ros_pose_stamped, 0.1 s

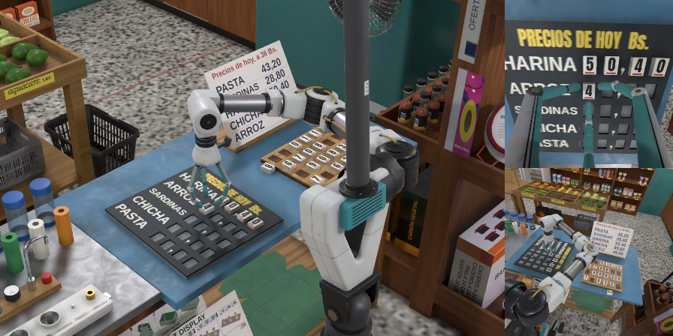R 547 16 49, 0 0 -100, -88 48 0, 42, tips 0 -27 199, 24 14 200, -24 13 200. Base. Camera -830 1106 1383, 60 -56 -57, -67 -74 1
pose: {position: {x: 0.5475, y: 0.0163, z: 0.0490}, orientation: {x: -0.512, y: 0.859, z: -0.001, w: 0.001}}
gripper: {position: 0.0415}
thumb: {thumb_x: 0.0000, thumb_y: -0.0268, thumb_z: 0.1993}
index: {index_x: 0.0236, index_y: 0.0138, index_z: 0.1997}
middle: {middle_x: -0.0238, middle_y: 0.0134, middle_z: 0.1998}
base: {forward: 0.0000, left: 0.0000, turn_left: 0.000}

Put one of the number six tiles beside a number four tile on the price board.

pose: {position: {x: 0.5474, y: -0.0321, z: 0.0578}, orientation: {x: -0.608, y: 0.794, z: 0.000, w: 0.001}}
gripper: {position: 0.0414}
thumb: {thumb_x: 0.0000, thumb_y: -0.0269, thumb_z: 0.1993}
index: {index_x: 0.0239, index_y: 0.0139, index_z: 0.1997}
middle: {middle_x: -0.0238, middle_y: 0.0131, middle_z: 0.1997}
base: {forward: 0.0001, left: -0.0001, turn_left: 0.000}
